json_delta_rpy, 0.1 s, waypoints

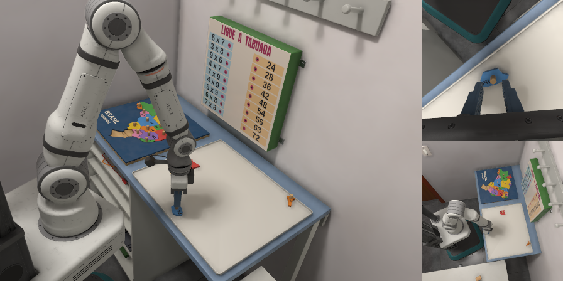R 321 -167 818, 0 0 -100, 77 64 0, 30. Camera -297 -617 1580, 71 41 -57, 56 -82 10

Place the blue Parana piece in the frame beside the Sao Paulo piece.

{"arm": {"position": {"x": 0.1, "y": 0.0, "z": -15.0}, "rotation": {"roll": -0.1, "pitch": 0.0, "yaw": -0.7}}}
